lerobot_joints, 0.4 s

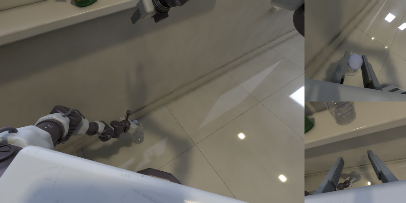R joints 108 4 -93 79 -48 -7 -59, 645 178 941, 50 56 -66, 74 -67 -1, 68. L joints 37 31 -114 56 20 -13 -96, 503 214 331, 61 -26 -74, -39 -92 0, 32. Torso joints 524. Camera 124 18 1222, 53 13 -84, 23 -97 0
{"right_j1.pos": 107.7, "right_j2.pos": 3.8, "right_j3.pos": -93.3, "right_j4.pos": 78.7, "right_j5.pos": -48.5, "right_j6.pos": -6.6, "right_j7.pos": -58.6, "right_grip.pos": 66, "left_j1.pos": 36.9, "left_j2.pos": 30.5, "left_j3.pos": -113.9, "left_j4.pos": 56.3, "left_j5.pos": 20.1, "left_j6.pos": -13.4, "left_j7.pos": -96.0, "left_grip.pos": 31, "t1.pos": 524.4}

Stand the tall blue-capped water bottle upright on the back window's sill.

{"right_j1.pos": 107.7, "right_j2.pos": 3.9, "right_j3.pos": -93.3, "right_j4.pos": 78.9, "right_j5.pos": -48.5, "right_j6.pos": -6.7, "right_j7.pos": -58.5, "right_grip.pos": 66, "left_j1.pos": 44.7, "left_j2.pos": 46.0, "left_j3.pos": -115.0, "left_j4.pos": 83.6, "left_j5.pos": 18.7, "left_j6.pos": -22.5, "left_j7.pos": -101.7, "left_grip.pos": 26, "t1.pos": 524.7}
